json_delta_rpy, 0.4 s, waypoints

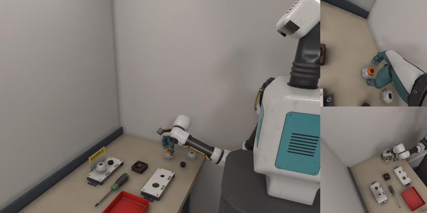R 445 -334 50, 1 0 -100, 67 -74 0, 54, tips 15 12 124, 24 81 125, 6 81 126, -10 41 60, -21 39 55. Base. Camera 141 626 693, 32 -87 -37, -94 -35 1

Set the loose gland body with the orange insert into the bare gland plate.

{"arm": {"position": {"x": 0.0, "y": 0.0, "z": -4.0}, "rotation": {"roll": -0.1, "pitch": -0.1, "yaw": 0.5}, "grip": 0.58, "thumb": {"thumb_x": 0.1, "thumb_y": -1.9, "thumb_z": -0.1}, "index": {"index_x": 0.0, "index_y": 0.6, "index_z": -0.2}, "middle": {"middle_x": -0.1, "middle_y": 0.4, "middle_z": -0.1}, "ring": {"ring_x": -0.2, "ring_y": -0.8, "ring_z": 3.2}, "little": {"little_x": 0.1, "little_y": 0.0, "little_z": 4.0}}, "base": {"forward": -0.1, "left": 0.1, "turn_left": 0.0}}
